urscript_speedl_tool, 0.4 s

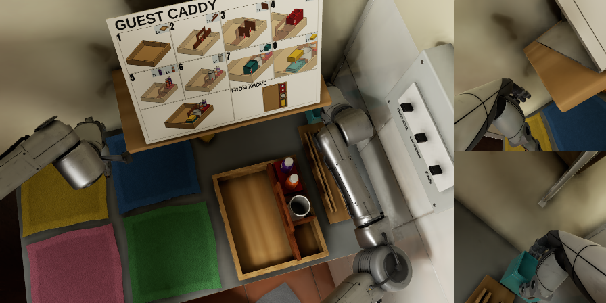R 285 1138 549, 3 98 20, -27 -19 94, 53, tips 13 15 134, 24 84 135, 7 84 135, -11 85 131. L -300 983 357, 0 100 0, 32 0 -95, 104, tips 9 10 133, 25 -112 135, 6 -113 135, -11 -113 131. Base. Camera 2083, 1 94 34, 100 -1 0

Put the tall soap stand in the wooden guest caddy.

speedl(in_tool([0.031, -0.102, -0.036, 0.04, 0.00, 0.03]), a=5) # right
rq_move(162) # right
set_thumb([0.000, 0.000, 0.000]) # right
set_index([0.000, 0.000, 0.000]) # right
set_middle([0.000, 0.000, 0.000]) # right
set_ring([0.000, 0.000, 0.000]) # right
speedl(in_tool([0.000, 0.000, 0.000, 0.00, 0.00, 0.00]), a=5) # left
rq_move(0) # left
set_thumb([0.000, 0.000, 0.000]) # left
set_index([0.000, 0.000, 0.000]) # left
set_middle([0.000, 0.000, 0.000]) # left
set_ring([0.000, 0.000, 0.000]) # left
set_base([0.000, 0.000, 0.000])
